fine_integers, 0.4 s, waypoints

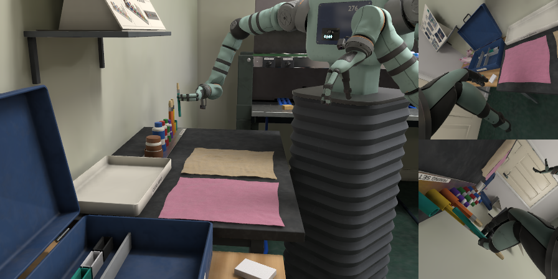R 289 -587 147, 93 -37 -4, 37 93 5, 6, tips 12 29 104, 17 48 105, 3 48 105. L 382 202 258, 0 0 -100, -100 0 0, 81, tips 13 10 103, 18 -89 104, 3 -90 105. Base. Camera 1230 736 413, -62 -74 -26, -77 64 0
28895,-58721,14673,3412,15803,-2539,610,1219,2903,10406,1700,4785,10497,281,4762,10494,38189,20203,25832,22201,-22208,-23,8060,1278,1033,10331,1779,-8903,10426,344,-8951,10525,0,0,0

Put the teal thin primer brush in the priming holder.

29825,-60644,13691,2207,15608,-2558,0,1198,3801,10112,1741,4199,10313,315,4405,10336,38203,20213,25822,22201,-22205,-11,8060,1278,1033,10332,1779,-8903,10426,344,-8951,10525,82,-19,11
